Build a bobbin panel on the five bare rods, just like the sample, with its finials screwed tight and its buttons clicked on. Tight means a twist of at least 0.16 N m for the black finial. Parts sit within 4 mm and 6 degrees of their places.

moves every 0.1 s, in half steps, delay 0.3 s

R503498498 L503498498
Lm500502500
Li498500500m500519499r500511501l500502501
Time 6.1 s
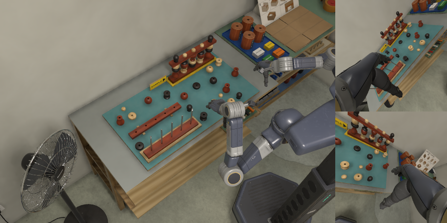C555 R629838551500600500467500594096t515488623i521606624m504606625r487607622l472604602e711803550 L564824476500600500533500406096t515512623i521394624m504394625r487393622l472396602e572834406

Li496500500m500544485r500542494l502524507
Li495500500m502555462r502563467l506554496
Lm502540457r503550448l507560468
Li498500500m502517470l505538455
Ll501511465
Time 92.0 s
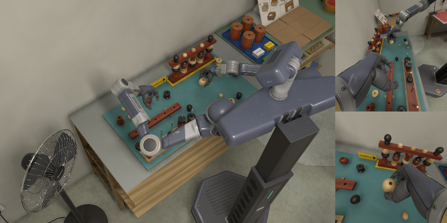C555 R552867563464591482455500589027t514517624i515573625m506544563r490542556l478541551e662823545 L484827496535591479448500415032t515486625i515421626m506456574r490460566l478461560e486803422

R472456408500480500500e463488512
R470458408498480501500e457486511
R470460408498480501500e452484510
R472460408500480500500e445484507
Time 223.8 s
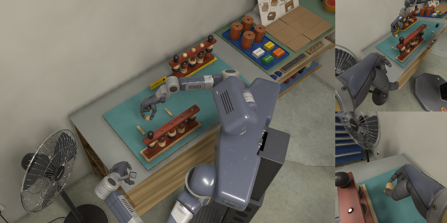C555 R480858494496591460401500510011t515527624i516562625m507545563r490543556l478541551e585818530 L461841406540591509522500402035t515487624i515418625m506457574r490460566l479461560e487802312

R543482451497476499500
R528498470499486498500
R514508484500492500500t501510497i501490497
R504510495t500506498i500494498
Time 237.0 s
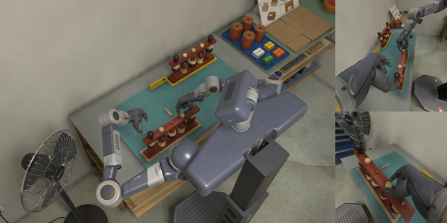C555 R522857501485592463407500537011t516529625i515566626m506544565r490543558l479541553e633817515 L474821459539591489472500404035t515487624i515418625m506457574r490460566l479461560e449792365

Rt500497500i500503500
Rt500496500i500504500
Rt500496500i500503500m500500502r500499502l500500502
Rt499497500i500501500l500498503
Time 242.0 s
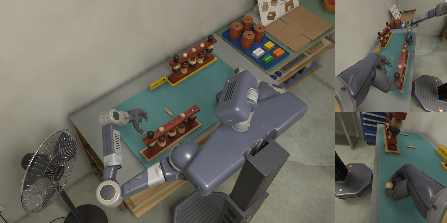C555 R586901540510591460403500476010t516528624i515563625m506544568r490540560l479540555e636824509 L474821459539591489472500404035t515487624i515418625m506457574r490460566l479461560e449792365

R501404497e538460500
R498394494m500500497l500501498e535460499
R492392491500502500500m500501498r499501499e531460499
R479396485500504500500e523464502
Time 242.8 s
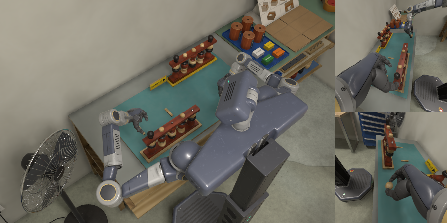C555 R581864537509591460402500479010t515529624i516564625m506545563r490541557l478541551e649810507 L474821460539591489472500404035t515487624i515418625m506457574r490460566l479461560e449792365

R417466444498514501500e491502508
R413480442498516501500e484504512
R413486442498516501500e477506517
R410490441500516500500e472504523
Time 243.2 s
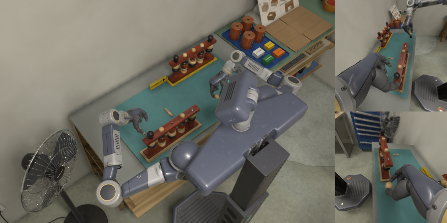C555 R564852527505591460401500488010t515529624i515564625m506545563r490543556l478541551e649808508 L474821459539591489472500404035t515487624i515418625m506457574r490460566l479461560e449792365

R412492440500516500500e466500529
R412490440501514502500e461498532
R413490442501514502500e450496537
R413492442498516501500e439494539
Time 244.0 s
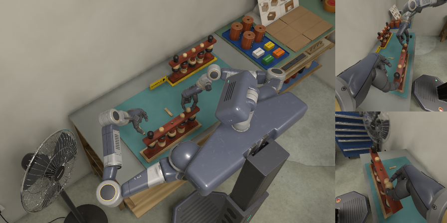C555 R524848501496591459401500510010t515529624i515564625m506545563r490543556l478541551e630807522 L474821459539591489472500404035t515487624i515418625m506457574r490460566l479461560e449792365

R457516470500510500500e452508510
R481518486
R497514495
R502510499
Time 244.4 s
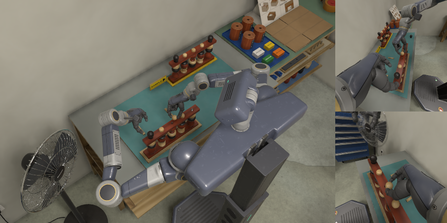C555 R508851490493591460402500519010t515529624i515564625m506545563r490543556l478541551e615807527 L474821459539591489472500404035t515487624i515418625m506457574r490460566l479461560e449792365

hold
hold
hold
R502506499
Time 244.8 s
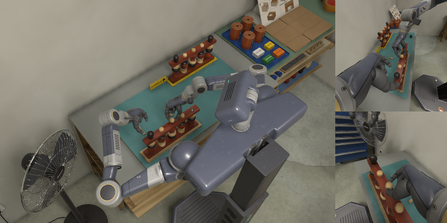C555 R508852490492591460402500520010t515529624i515564625m506545563r490543556l478541551e614808527 L474821459539591489472500404035t515487624i515418625m506457574r490460566l479461560e449792365

R503514498
R503516498
R502516499498500501500
R502514499
R502512499t501510498i501490498
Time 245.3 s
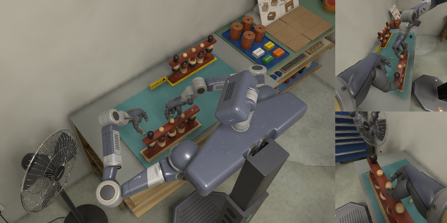C555 R508855490492591460402500520010t515529624i515564625m506545563r490543556l478541551e614810526 L474821459539591489472500404035t515487624i515418625m506457574r490460566l479461560e449792365

R502508499t500503499i500497499
R502504499t500499500i500501500
Rt500498500i500502500
Rt500497500i500503500
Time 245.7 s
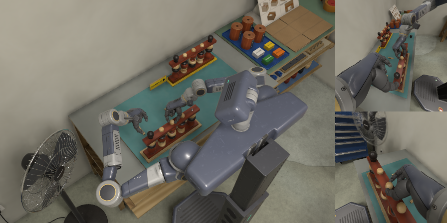C555 R507858490492591459402500519011t515528624i515564626m506545563r490543556l478541551e614812525 L474821459539591489472500404035t515487624i515418625m506457574r490460566l479461560e449792365

Rt500496500i500504500
hold
Rt500499500i500503500m500499505r500498504l500499502
R507482500m500498507l500498505
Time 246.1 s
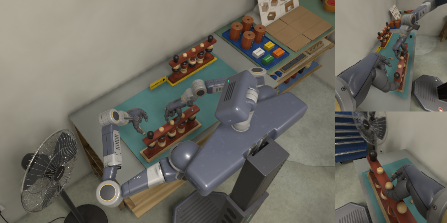C555 R507858490492591459402500520017t515524624i515568626m506545563r490543556l478541551e614812525 L474821459539591489472500404035t515487624i515418625m506457574r490460566l479461560e449792365

R512460504t500499500m500499507r500498507l500499504e510476508
R533454522500504500500t500492500i500508500m500500503e535470503
R563464543500506500500m500500502r500500504l501500502e571478488
R582480554500508500500m500500502r500500502e590486473
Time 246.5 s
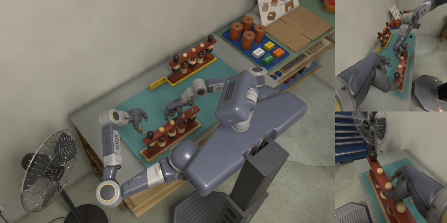C555 R509853491492591459402500520019t515523624i515571626m506543570r490540562l478540555e615809526 L474821459539591489472500404035t515487624i515418625m506457574r490460566l479461560e449792365

R587496558500508500500m500501503r500500502l500500502
R587508558500506500500m500501503l500500502
R584514558500508500500r500500501
R584516558500508500500e568502447
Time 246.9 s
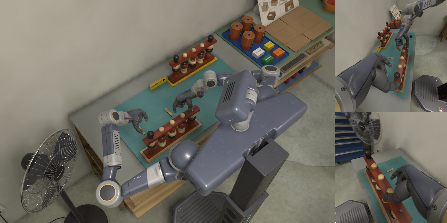C555 R524849502489591460403500526030t514516624i515578626m506543572r490540565l479540557e634806520 L474821459539591489472500404035t515487624i515418625m506457574r490460566l479461560e449792365

R584516558502508499500l500499501
R585516559501508497500
R584516558499506498500
R584516558500506500500e533504455
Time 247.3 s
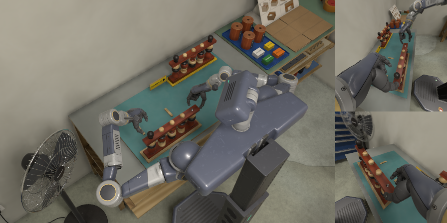C555 R545853517486591461405499532031t514515624i515578626m506544574r490540566l478539559e650808507 L474821459539591489472500404035t515487624i515418625m506457574r490460566l479461560e449792365

R584516558500508500500l501500500e527500461
R584518558502508499500e522502467
R584516558502508499500e514504474
R584516558500508500500e510504482
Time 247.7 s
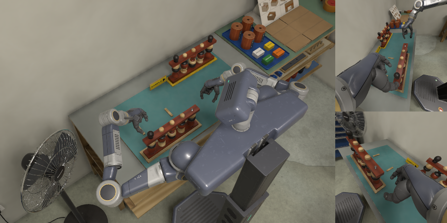C555 R564857531484591462407500538031t514515624i515578626m506544574r490540566l479539560e658809497 L474821460539591489472500404035t515487624i515418625m506457574r490460566l479461560e449792365

R584516558500508500500e505502490
R584516558501508497500e502500496
R584516558501508497500e498500504
R583522556500508500500e495502508
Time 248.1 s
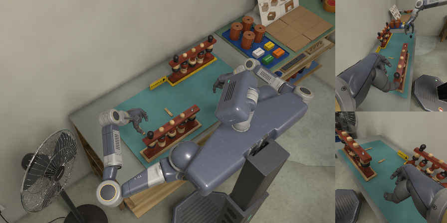C555 R583861544481591463410499544031t514515624i515578626m506544574r490540566l479539559e661810491 L474821460539591489472500404035t515487624i515418625m506457574r490460566l479461560e449792365

R580528555500508500500e491502515
R577538553502506499500e483506522
R573548551502506499500e478510526
R558564539502506499500e472518527
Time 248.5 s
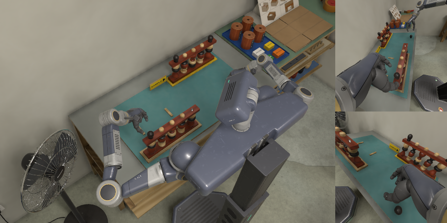C555 R599865556480591464413500549031t514515624i515578626m506544574r490540566l479539559e660811493 L474821460539591489472500404035t515487624i515418625m506457574r490460566l479461560e449792366

R541576526e467524526
R523568514501502497500
R509550504
R502530499
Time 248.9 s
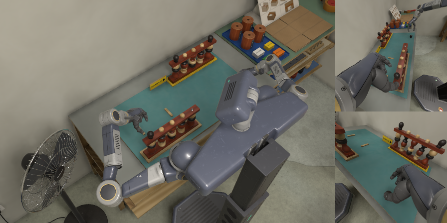C555 R612879565478591465414499552031t514515624i515578626m506544574r490540566l479539559e654815498 L474821460539591489472500404035t515487624i515418625m506457574r490460566l479461560e449792365

R501518497
R501508497
hold
hold
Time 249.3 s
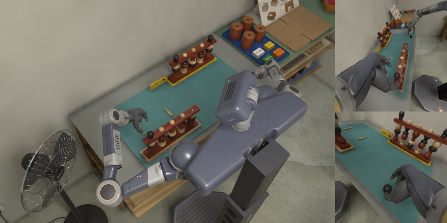C555 R613888566479591465415500552031t514515624i515578626m506544574r490540566l479539559e651818500 L474821460539591489472500404035t515487624i515418625m506457574r490460566l479461560e449792365

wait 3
R498498497
hold
hold
R501516497
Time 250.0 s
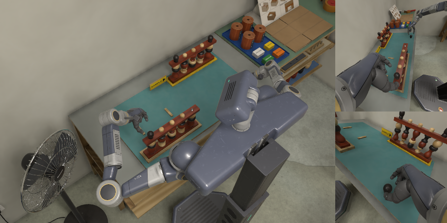C555 R612888566479592466415500552031t515515624i515578626m506544574r490540566l479539559e651818500 L474821460539591489472500404035t515487624i515418625m506457574r490460566l479461560e449792365

R499534498t500504500i500495500
R499536498t500505500
R500528500i500494500
R501518497t500504500i500494500
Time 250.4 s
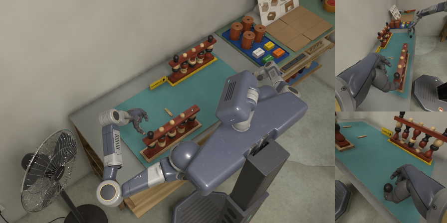C555 R612893566479591465415500552028t515517624i515576626m506544574r490540566l479539559e649820501 L474821460539591489472500404035t515487624i515418625m506457574r490460566l479461560e449792365

R501508497501500502500t500504500i500494500
Rt500504500i500494500
R501498497500500500500t501500500i500498500
Rt501505499i501494498m500500499l500500499
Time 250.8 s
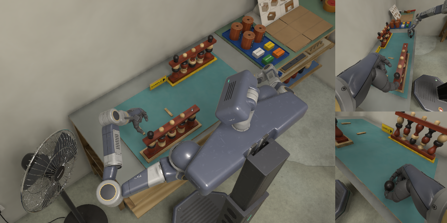C555 R612897566479591465415500552021t515521624i515570626m506544574r490540566l479539559e646822502 L474821460539591489472500404035t515487624i515418625m506457574r490460566l479461560e449792365

Rt501510498i502489497m500500497r500500497l500500498
Rt501514497i502487496l501500497
Rm500500497r500500497
R499494498i501488497m500500497r500500497l501501497
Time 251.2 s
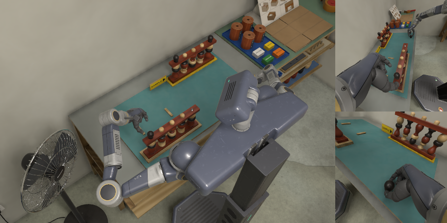C555 R612897566479591465415500552019t515522624i516567625m507544572r490540564l479539558e646822502 L474821460539591489472500404035t515487624i515418625m506457574r490460566l479461560e449792365

R499474498t500513497m500500497r500500497e515486498
R498450497m500500497r500500497l500500498
R486428485m500500497r500500497l500500498
R469414474
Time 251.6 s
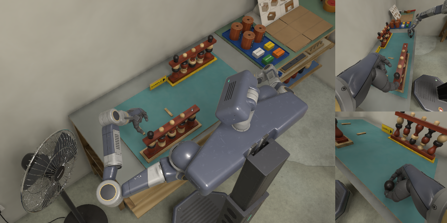C555 R612894566479591465415500552018t515522624i515567625m507544569r490540561l479540555e648820501 L474821460539591489472500404035t515487624i515418625m506457574r490460566l479461560e449792365

R450420463500498500500m500500497r500501498l500501498e539476468
R438434454e530478473
R426446448498498501500m500500497r499501498e521488477
R422454445499496503500e516492480
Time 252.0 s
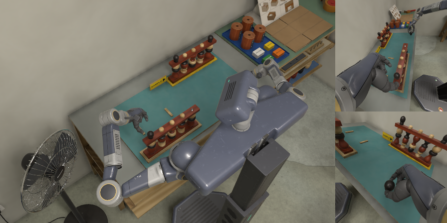C555 R604876560479592466414500551018t515522624i515567625m507544565r491541558l479540552e657815494 L474821459539591489472500404035t515487624i515418625m506457574r490460566l479461560e449792365

R421460444m500501499r500501499l500501499e510494486
R421464444500498500500e507494493
R420466442500498500500e503494501
R420466442r499501499e501488509
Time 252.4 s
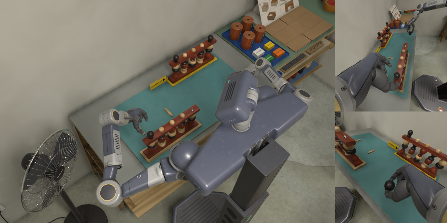C555 R589867549479591465413500550018t515522624i515567625m507544563r490541557l479541552e661813490 L474821460539591489472500404035t515487624i515418625m506457574r490460566l479461560e449792366

R420468442499496503500e496488517
R420468442
R421468444500498500500
R421468444500498500500e483484540
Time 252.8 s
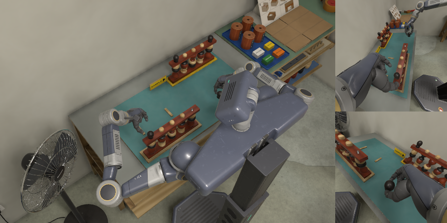C555 R571860537480591465412499548019t515522624i515567625m507545563r490542556l478541551e661810491 L474821459539591489472500404035t515487624i515418625m506457574r490460566l479461560e449792366

R420468442e475482547
R421468444500498500500e471482552
R425470446500496500500e462486555
R430474450e458488553
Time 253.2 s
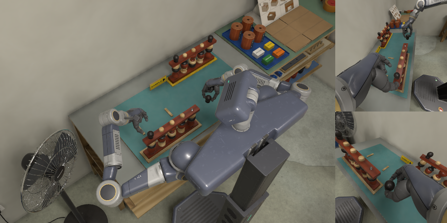C555 R553853524481591464412500547019t515522624i515567625m507545563r490542556l478542551e657807499 L474821460539591489472500404035t515487624i515418625m506457574r490460566l479461560e449792366

R449480461e464492540
R468488476499500503500e475498523
R483496485
R492500491
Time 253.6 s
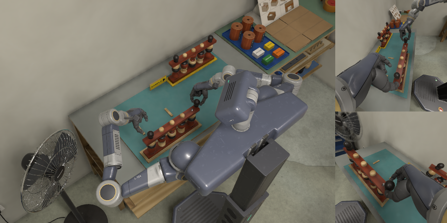C555 R537848513482591464411500545019t515522624i515567625m507545563r490542556l478542551e649804510 L474821460539591489472500404035t515487624i515418625m506457574r490460566l479461560e449792365

hold
hold
R502500499
hold
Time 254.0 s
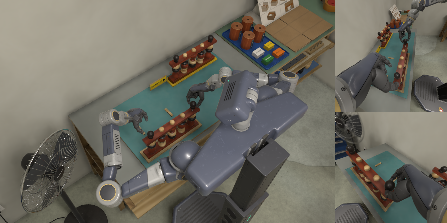C555 R535848512481591464411499545019t515522624i515567625m507545563r490542556l478542551e647804512 L474821459539591489472500404035t515487624i515418625m506457574r490460566l479461560e449792365

hold
hold
R503500498
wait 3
R502506499
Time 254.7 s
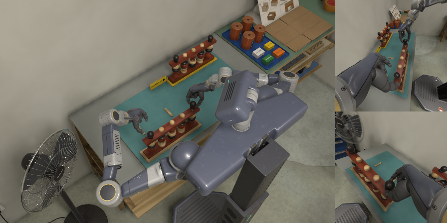C555 R535848512481591464411499545019t515522624i515567625m507545563r490542556l478542551e647805512 L474821459539591489472500404035t515487624i515418625m506457574r490460566l479461560e449792365

R502514499
R500516500499500498500
R500514500
R501514497
R502510499t501510498i501491498
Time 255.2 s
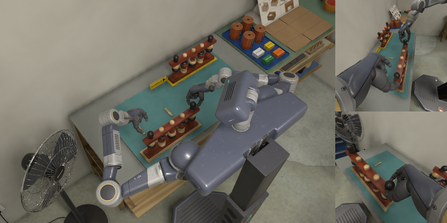C555 R535850512481591463411500545019t515522624i515567625m507545563r490542556l478542551e647806511 L474821459539591489472500404035t515487624i515418625m506457574r490460566l479461560e449792365

R502506499t500503500i500497500
R502504499t500499500i500501500
R502502499t500498500i500502500
Rt500497500i500503500
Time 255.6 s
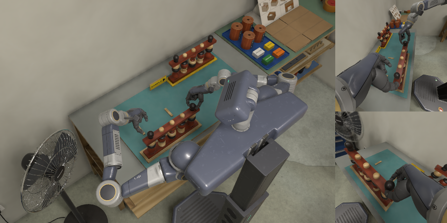C555 R535853512482591463411500545019t515522624i515568625m507545563r490542556l478542551e646807511 L474821459539591489472500404035t515487624i515418625m506457574r490460566l479461560e449792365

Rt500496500i500504500
Ri500505500m500499505r500500503l500500503
Ri500504500m500498507r500499504l500499503
Ri500503500m500498508r500498507l501498506
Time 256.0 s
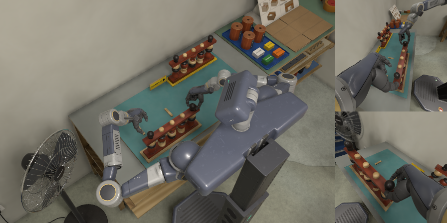C555 R535853512482591463411500545023t515520624i515571625m507545563r490542556l478542551e646807511 L474821459539591489472500404035t515487624i515418625m506457574r490460566l479461560e449792365

R502484496m500500506r500500504l500499503
R502466496r500500504l500500503
R502450499l500500502
R502442499m500500501r500500502e498466515
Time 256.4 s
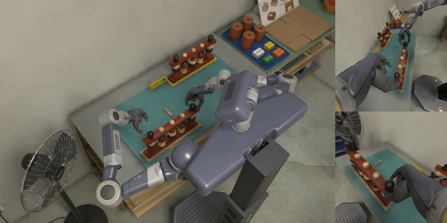C555 R535853512482591463411500545027t515517624i515576625m507543571r490541562l478540556e646807511 L474821459539591489472500404035t515487624i515418625m506457574r490460566l479461560e449792365

R501448497r500500502e497468514
R501462497l501500501e498480508
R502480499r500499501
R502494499
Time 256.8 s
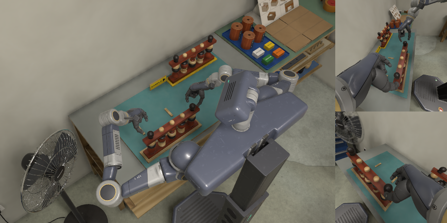C555 R535841512482591463411500545028t515517624i515576625m507543574r490541565l478540558e647801514 L474821459539591489472500404035t515487624i515418625m506457574r490460566l479461560e449792365

Rl500499501
hold
hold
Lt500502501i501497501m500500503
Lt500509501i503489501m499496520
